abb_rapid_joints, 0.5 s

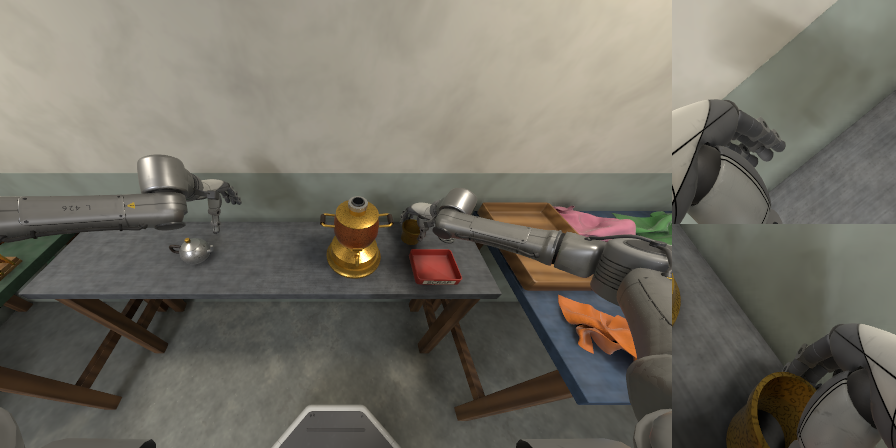R joints 50 55 -70 90 51 -36 32, 718 -278 45, 0 0 -100, 90 44 0, 63, tips 12 9 134, 25 88 135, 6 89 136, -11 83 132. L joints 66 79 -84 120 44 -49 72, 637 319 204, 0 0 -100, -100 10 0, 104, tips 9 10 133, 25 -112 134, 7 -113 136, -11 -113 131. Torso joints 703. Base. Head 0 46. Camera 136 0 682, 69 0 -72, 0 -100 0
T_ROB_R: MoveAbsJ [49.7,55.3,-70.4,89.7,51.4,-36.4,31.9], vmax, fine, tool0;
T_ROB_R: g_MoveTo 63.4;
T_ROB_R: Set_thumb [11.8,8.8,133.6];
T_ROB_R: Set_index [25.1,88.2,135.3];
T_ROB_R: Set_middle [6.3,88.8,135.5];
T_ROB_R: Set_ring [-11.0,83.0,131.6];
T_ROB_L: MoveAbsJ [66.1,79.0,-84.1,120.3,43.8,-49.2,71.7], vmax, fine, tool0;
T_ROB_L: g_MoveTo 103.7;
T_ROB_L: Set_thumb [8.8,9.9,133.1];
T_ROB_L: Set_index [24.6,-112.3,134.4];
T_ROB_L: Set_middle [6.7,-112.9,135.6];
T_ROB_L: Set_ring [-11.0,-113.3,131.2];
Set_torso [702.6];
Set_base [0.0,0.0,0.0];
Set_head [0.0,45.8];

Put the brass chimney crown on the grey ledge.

T_ROB_R: MoveAbsJ [50.0,55.3,-70.7,89.4,52.1,-36.2,31.0], vmax, fine, tool0;
T_ROB_R: g_MoveTo 72.2;
T_ROB_R: Set_thumb [11.0,3.2,133.5];
T_ROB_R: Set_index [25.2,94.9,135.2];
T_ROB_R: Set_middle [6.3,95.6,135.5];
T_ROB_R: Set_ring [-11.0,89.9,131.6];
T_ROB_L: Set_thumb [8.8,10.1,133.3];
T_ROB_L: Set_index [24.5,-112.8,135.6];
T_ROB_L: Set_middle [6.7,-113.0,135.6];
T_ROB_L: Set_ring [-11.0,-112.6,131.2];
Set_base [-0.1,-0.1,0.0];
